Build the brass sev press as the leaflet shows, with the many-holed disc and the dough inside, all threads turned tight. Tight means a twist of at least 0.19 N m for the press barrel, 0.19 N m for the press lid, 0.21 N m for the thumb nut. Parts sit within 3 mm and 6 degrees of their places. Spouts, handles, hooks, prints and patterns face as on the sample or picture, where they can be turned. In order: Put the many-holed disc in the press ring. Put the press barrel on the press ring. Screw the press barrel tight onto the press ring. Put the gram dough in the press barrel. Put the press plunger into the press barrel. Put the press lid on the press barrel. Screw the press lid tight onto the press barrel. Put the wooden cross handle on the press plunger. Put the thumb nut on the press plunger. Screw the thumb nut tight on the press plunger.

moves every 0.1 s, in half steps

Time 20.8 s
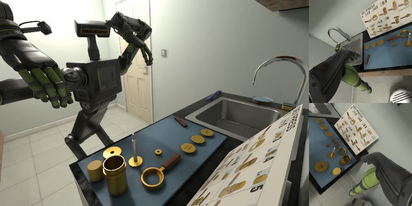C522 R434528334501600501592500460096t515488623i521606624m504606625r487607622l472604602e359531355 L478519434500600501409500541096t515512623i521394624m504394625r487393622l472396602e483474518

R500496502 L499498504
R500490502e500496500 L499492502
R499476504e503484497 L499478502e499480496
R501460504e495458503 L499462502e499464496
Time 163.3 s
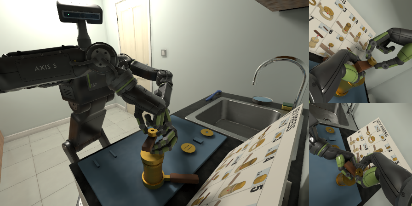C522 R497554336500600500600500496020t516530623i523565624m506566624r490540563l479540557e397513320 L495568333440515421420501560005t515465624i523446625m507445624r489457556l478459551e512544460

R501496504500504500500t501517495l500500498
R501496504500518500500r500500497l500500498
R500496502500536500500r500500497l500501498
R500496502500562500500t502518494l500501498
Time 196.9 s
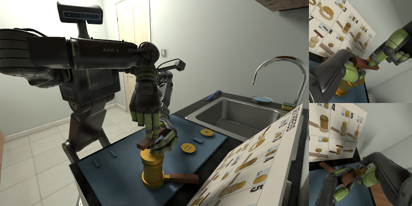C522 R497554336500600499501499400019t514529624i524563625m506564625r490542556l478542551e424501333 L494568334440515421420500560005t516465624i524446624m507445624r489457556l478459551e512544460

Rt503515496i499493498m499493497r500501500
R499498504t501506499i500497499m500497499
Rt500499500i500501500m500501500r500499500
Rt500497500i500503500m501503500r500499500
R499496502500498500500t500495500i499505500m500505500
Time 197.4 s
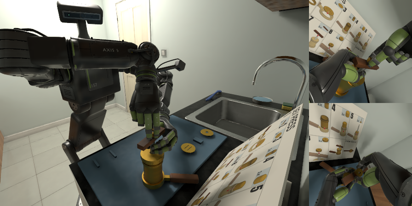C522 R497554336500600500501500400023t514527625i524565626m506566626r490542556l478542551e424501333 L494568334440515421420501560005t516465624i524446624m507445624r489457556l478459551e512544460

R499496502500486500500t501492500i499509500m500508500r500498502l500499501
R499496502500468500500t501494500i500508500m500508500r500499506l501498505e479496489
R497496503502444500500t501497500i500504500m500504500l500498504
R497498503502422500500r500500504l501498504
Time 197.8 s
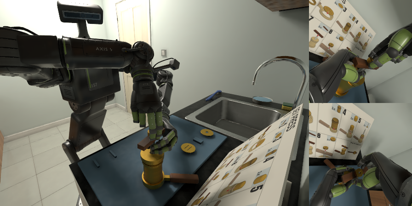C522 R497554336500600500518500402038t515521625i523573626m506574626r490540560l478540554e419500330 L494568334440515421420500560005t516465624i524446624m507445624r489457556l478459551e512544459

R498498500500410500500m500499500r500500502l500499504e428514465
R498496500500406498500r500500502
R499496502500408498500r500500502
R499498504502408500500r500500502l501500502
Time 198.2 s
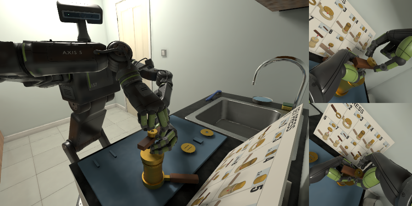C522 R497554336499600500580500440038t515521625i523573626m506573626r490540564l478539558e404505323 L494568333440515421420501560005t516465624i524446624m507445624r489457556l478459551e512544460

R499498504502410500500r500500502e458526485
R498496500501414498500r500500502
R500494500499440496500
hold
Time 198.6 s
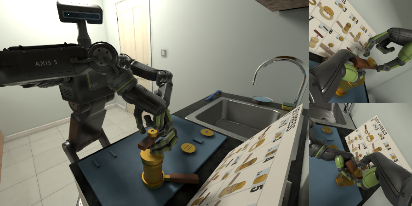C522 R497554336500600500600500494038t515521625i523573626m506573626r490540566l479539560e397510321 L494568333440515421420500560005t516465624i524446624m507445624r489457556l478459551e512545460

R499498504500496500500
hold
Rt500504500i500496500m500496500
Rt500507500i500493500m500493500
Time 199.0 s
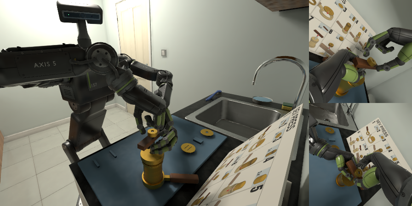C522 R497554336500600500600500496036t515521625i523572626m506573626r490540566l479539560e397510321 L494568333440515421420500560005t516465624i524446624m507445624r489457556l478459551e512545460

R497500503t500508499i500496499m500496499r500500499l500500499 Lt498482493i499505498
Rt500505500i500494500m500494500r499500500l500501500
R499500504t500504500i500495500m500495500
Rt500498500i500496500r500500501
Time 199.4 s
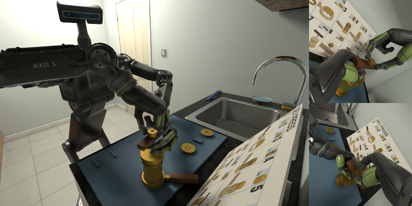C522 R497554336500600500600500496023t515528625i524566626m506566626r490540566l479539560e397510321 L494568333440515421420500560005t515465624i524446624m507445624r489457556l478459551e512545460

Rt500503499i500499499m500499499
Rt501512497i499496499m500496498r500500498l500500498
Rt502520494i499493498m499493497r500500497
R499498502500512500500t502522493i499491497m499491496l501500497
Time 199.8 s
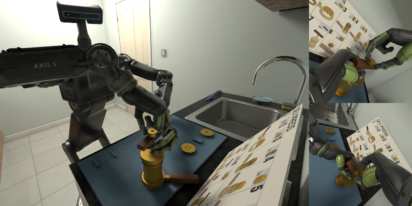C522 R497554336500600500600500496021t515528624i523565625m506565625r490540565l479540559e397510321 L494568333440515421420500560005t515465624i524446624m507445624r489457556l478459551e512544460

R499498504500530500500i499490497m499490496r500500497
R499498504499554502500m500490496r500500497l501501498e518476508
R499496504499578502500l500500498
R501496504498590500500r500500497l500500498
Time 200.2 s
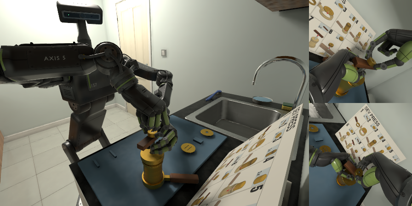C522 R497555336499600500594501467019t515530624i524564625m506564625r490540562l479540556e400506322 L494568333440515421420500560005t515465624i524446624m507445624r489457556l478459551e512544460

R500498502500594500500
R499498502500592500500r500501497l500501498e570472529
R499498504498594500500
R499496504498594500500
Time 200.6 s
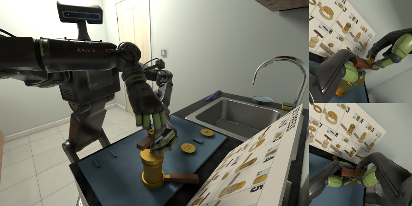C522 R497554336500600500553500415019t515530624i524564625m506564625r490540559l479540554e414500328 L494568333440515421420500560005t515465624i524446624m507445624r489457556l478459551e512544460

R499498504500590500500i498490497r500501498l500501498
R497498505500562502500
hold
R497496503500504500500t503520494r500501499
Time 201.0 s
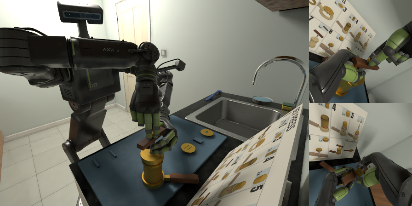C522 R497555336499600500502500400019t515530624i524564625m506564625r490541557l478542552e424500333 L494568334440515421420500561005t515466624i524446624m507445624r489457556l478459551e512544459

hold
Rt503517495i499491498m500492498
R499498502t501507498i499496499m500497499
Rt499499500i500501500m500501500r500499500
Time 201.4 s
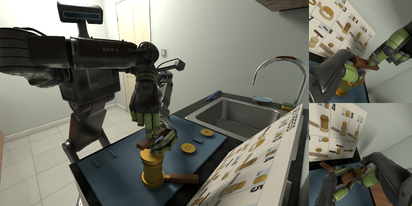C522 R497554336500600500502500400020t516529624i524564625m506564625r490542556l478542551e424500333 L494568334440515421420500560005t515466624i524446624m507445624r489457556l478459551e512544460

R499498504t499497500i500503500m500503500
Rt499496500i500505500m500505500
R499496504500488500500t500493500i500508500m500508500r500499502l501498502
R499496502500470500500m500506500r500499506l501498503e479498489
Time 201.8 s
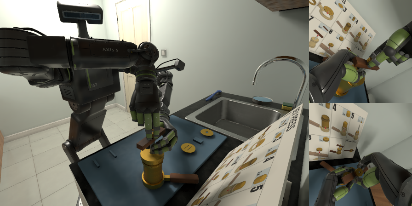C522 R497554337499600500505500400030t515525624i524569625m506570625r490541557l478541552e424501333 L494568334440515421420500560005t515466624i524446624m507445624r489457556l478459551e512544459

R498496500500446500500i500503500m500503500r500500505l500498506
R499496502502424500500r500500504l500499505
R499496502501410498500e428512465
R497498503500406498500r500500502
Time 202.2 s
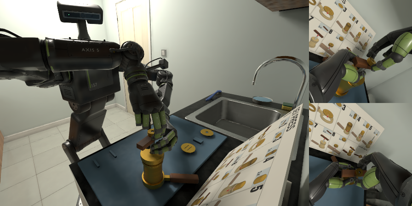C522 R497554336499600500554501416037t515521624i524573625m506573625r491540562l478539558e412502327 L494568333440515421420500560005t515466624i524446624m507445624r489457556l478459551e512544459

R499496502500408498500r500500502l500500502
R499496502502408500500
R499496502502408500500r499500502e458524485
R500496502501412498500 Li499504499
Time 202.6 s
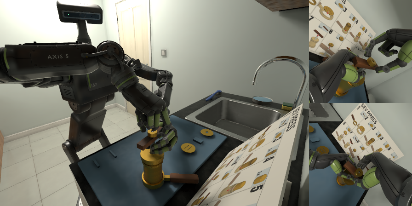C522 R497554336499600500595501469037t515521624i524572625m506573625r490540564l478539559e399507322 L494568333440515421420500560005t515466624i524446624m507445624r489457556l478459551e512545460

R500496502499438496500r500500502l501500500
hold
R499498504500494500500
hold
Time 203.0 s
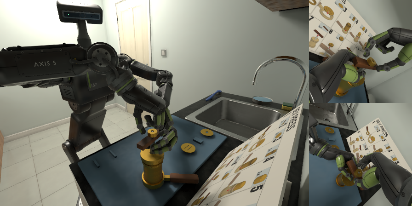C522 R497554336500600500600500496037t515521624i524572625m506573625r490540566l479539559e397509321 L494568334440514421420500560005t515466624i524446625m507445624r489457556l478459551e512545460

hold
R498500499t500502500i500498500m500498500
R495502497t500509500i500491500m500491500
Rt500506499i499497499m500498499r500500499
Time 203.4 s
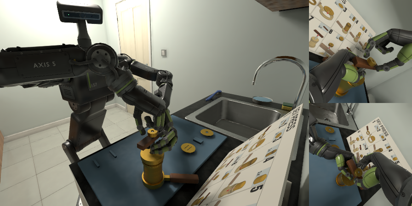C522 R497554336500600500600500496035t515521624i524572625m506572625r490540566l479539559e397510321 L494568334440514421420500560005t515466624i524446625m507445624r489457556l478459551e512545460

R499498502t500503500i500496500m500497500r499500500
Rt500503500i500499500m500496500
Ri500501501m500496501
Rt500503500i500502500m500496500
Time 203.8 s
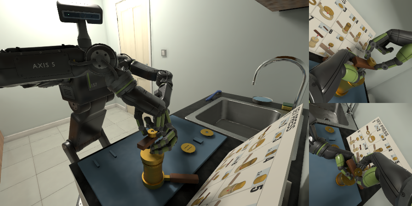C522 R497555335500600500600500496024t515527624i524567626m506566625r490540566l479539559e397510321 L494568334440514421420500560005t515466624i524446625m507445624r489457556l478459551e512545460

R499498502500504500500t500501500i500498500m500499500
R499498502500516500500t501509498i499493499m500496498r500500498l500500499
R499498504500534500500t501511497i499492498m500495498r500500497l500500497
R499498504498560500500t501510497i499494498l501500497
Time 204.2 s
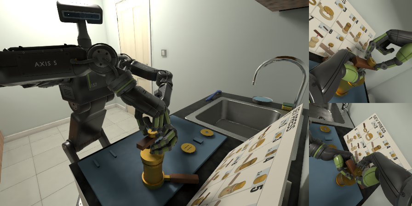C522 R496555335500600500599500483021t515529624i524566626m506564625r490540565l479539558e397509321 L494568333440515421420500560005t515466624i524446625m507445624r489457556l478459551e512545460

R499498504498580500500t502511497i499494498m500495498r500500497e534470513
R499496504500590500500t502513496i499493498m499494497r500500497l501501497
R499496504500592500500t503515495i499492498m499493497
R500496502498594500500t503517495i499491498r500500497e575474530
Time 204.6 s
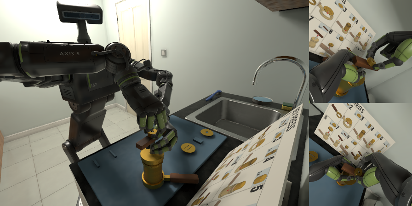C522 R496555336500600500576500435020t514530624i524566625m506563624r490540561l479540555e406503324 L494568334440515421420500560005t515465624i524446625m507445625r489457556l478459551e512545460

R500496502499594502500t504519494i498490497m500493497r500501497l500500498
R500496502500592502500m500494498l500500498
R500496502500586500500r500501497l500500498
R499496502498556500500l500501498
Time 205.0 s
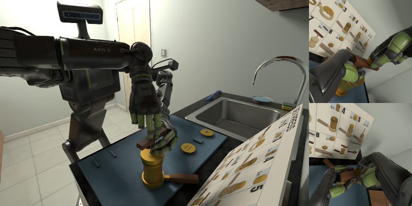C522 R496555336500600500511500401019t514530624i523565625m506562624r490541558l478540553e421500331 L494568333440514421420500560005t515465624i524445625m507445625r489457556l478459551e512545459

hold
Rr500501499
hold
Rt504515495i499493498m500496498l500501500
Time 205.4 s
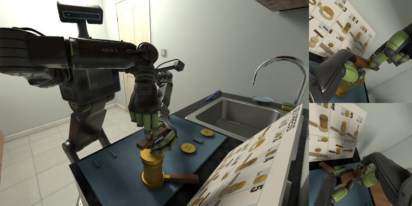C522 R496555336500600499502499400019t514530624i523565625m506562624r490541557l478541551e424501333 L494568333440514421420500560005t515465624i524446625m507445625r489457556l478459551e512545459

R499498502t501505499i500498500m500499500l500501500
Rt500499500i500501500m500501500r500499500l500499500
Rt500497500i500503500m500503500l500499500
R499496502502498500500t500495500i500505500m500505500
R499496502502486500500t501492500i500508500m500510501r500499504l501499504e491496496
R499496504500466500500t501494500i500504500l501499503
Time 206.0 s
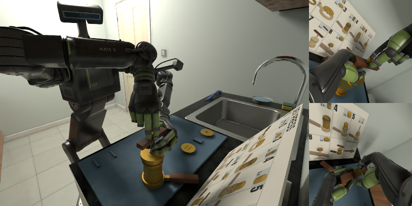C522 R496554336500600500509500400033t514523624i524572625m505570625r490540558l478540553e423500332 L494568334440514421420500560005t515465624i524446625m507445625r489457556l478459551e512545460

R497498503500440500500i500502500m501505501r500500507l501499506
R497496503500420500500t501499500r500500505e437510468
R499496502500410500500r500500504l500500504
R499496502502408500500r500500502e430516471
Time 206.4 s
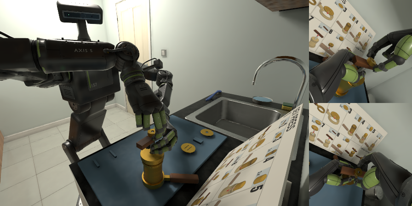C522 R496554336499600500563500422037t515520624i524573625m506573625r490540564l478539558e410502326 L494568334440514421420500560005t515465624i524446625m507445625r489457556l478459551e512545460

R499498502501408498500r500500502
R499496502501408498500l501500501
R499498502500410500500
R500498502500416498500
